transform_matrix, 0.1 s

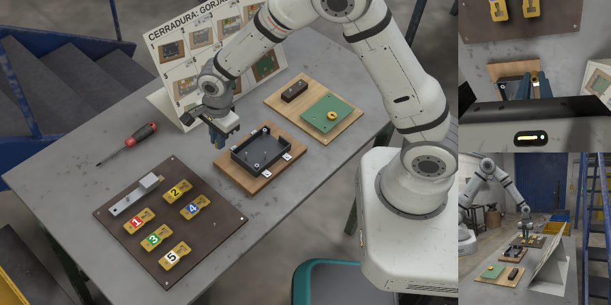R 523 -125 101, 0 0 -100, 76 -65 0, 14. Base. Camera 415 720 1124, 6 -62 -78, -100 -9 0
matrix: 0.655 0.756 -0.001 0.523 0.756 -0.655 -0.003 -0.125 -0.003 0.001 -1.000 0.101; gripper: 0.014
base: 0.000 0.000 0.000

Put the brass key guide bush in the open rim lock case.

matrix: 0.655 0.755 -0.007 0.467 0.755 -0.655 -0.004 -0.132 -0.007 -0.003 -1.000 0.099; gripper: 0.000
